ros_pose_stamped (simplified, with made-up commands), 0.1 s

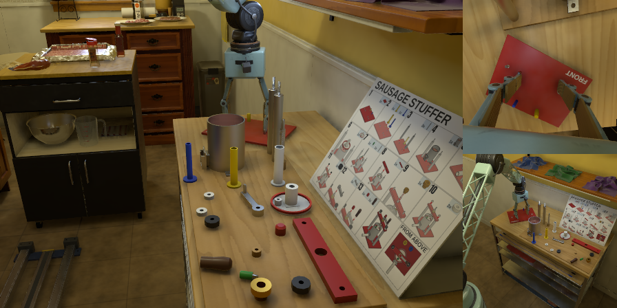R 910 318 905, 3 -1 -100, -96 29 -3, 104. Base. Camera 655 -946 1378, 14 90 -41, 99 -16 -1
pose: {position: {x: 0.9101, y: 0.3177, z: 0.9051}, orientation: {x: -0.595, y: 0.803, z: -0.011, w: 0.010}}
gripper: {position: 0.1039}
base: {forward: 0.0000, left: 0.0000, turn_left: 0.000}

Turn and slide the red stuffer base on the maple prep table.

pose: {position: {x: 0.9121, y: 0.3205, z: 0.9061}, orientation: {x: -0.551, y: 0.835, z: -0.010, w: 0.018}}
base: {forward: 0.0000, left: 0.0001, turn_left: 0.000}
